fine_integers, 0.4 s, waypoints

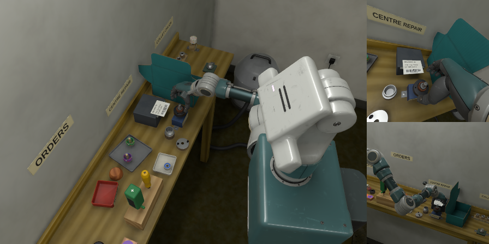R 349 -559 131, 19 9 -98, 69 -72 7, 72, tips 15 3 124, 21 90 126, 4 90 125, -13 91 121, -28 92 108. Base. Camera 221 311 1185, 8 -59 -81, -99 -12 0
34873,-55855,13135,-28808,-11807,-3343,7249,1536,274,12440,2122,8996,12579,427,9049,12508,-1261,9085,12123,-2780,9203,10824,0,0,0

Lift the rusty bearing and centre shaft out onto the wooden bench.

34965,-56016,12781,-28726,-11905,-3399,7233,1541,282,12443,2124,8976,12581,429,9053,12503,-1259,9125,12105,-2746,9118,10829,0,-1,0
